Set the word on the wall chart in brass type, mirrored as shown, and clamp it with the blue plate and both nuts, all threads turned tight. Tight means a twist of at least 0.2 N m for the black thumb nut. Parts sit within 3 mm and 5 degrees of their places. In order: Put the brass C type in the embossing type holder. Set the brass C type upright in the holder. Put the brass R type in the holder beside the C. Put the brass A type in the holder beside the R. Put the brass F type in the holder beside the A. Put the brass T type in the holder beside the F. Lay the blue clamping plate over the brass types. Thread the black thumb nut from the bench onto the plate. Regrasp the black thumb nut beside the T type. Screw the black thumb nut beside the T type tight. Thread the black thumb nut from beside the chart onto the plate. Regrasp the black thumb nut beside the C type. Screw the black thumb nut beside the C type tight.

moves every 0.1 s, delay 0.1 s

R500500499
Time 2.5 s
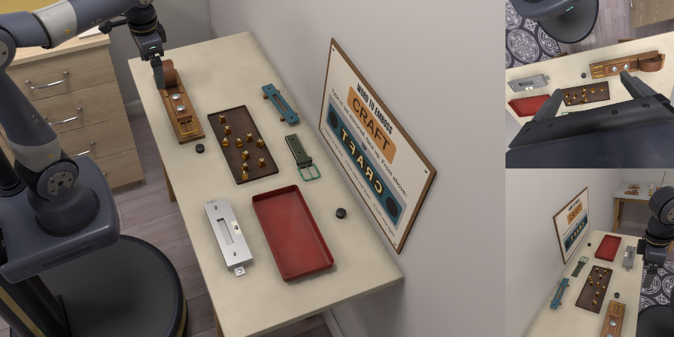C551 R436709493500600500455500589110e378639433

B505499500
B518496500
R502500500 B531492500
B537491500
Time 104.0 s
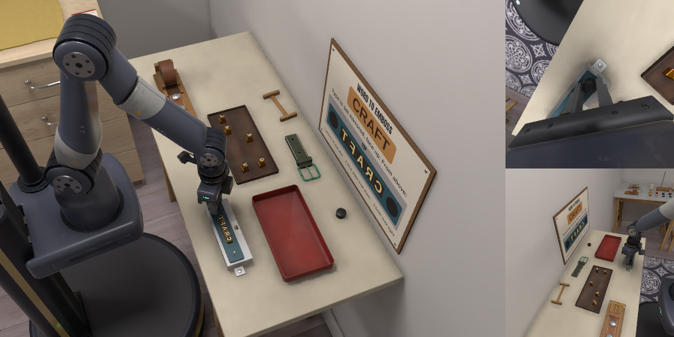C551 R475769434499600500534501594025e423644435

R500500501500556500500
R500500501500556500500
R500500501500556500500
R500500501500557500500
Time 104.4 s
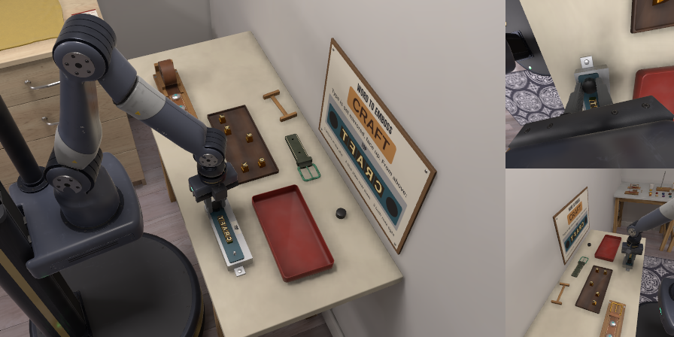C551 R475769434499600500596501530025e423644435

R500500501500556500500
R500500502500556500500
R500500501500556500500
R501500501500556500500
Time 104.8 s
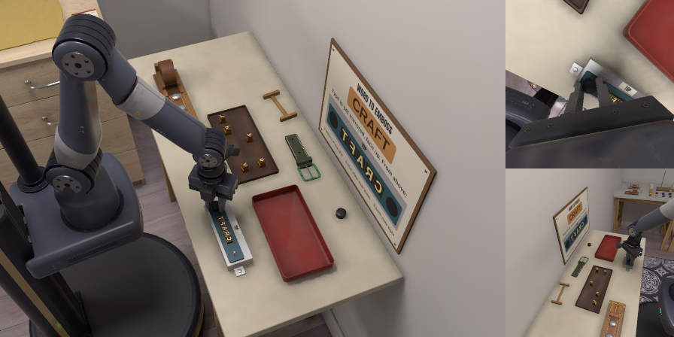C551 R475769434499600500587501450025e423644435

R501500501500555500500
R501500501500545499500
R501500501499533499500
R501500501500519500500
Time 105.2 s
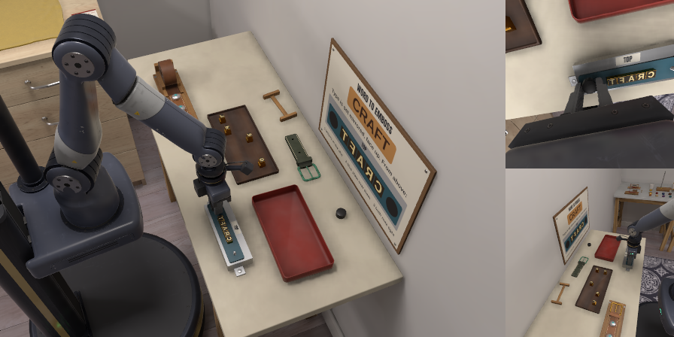C551 R475769434500600500533500406025e423644435

R501500501500507500500
hold
hold
R500500500500500500500
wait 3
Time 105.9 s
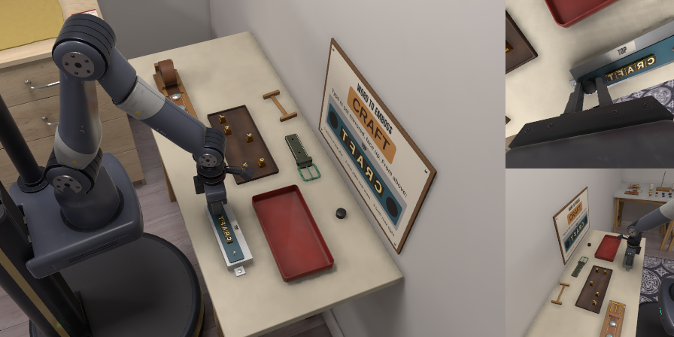C551 R475769434499600500523500403025e423644435

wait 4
R500500500500500500510
R500500500500501500506
R501500501500500500500
R501499501501489500500
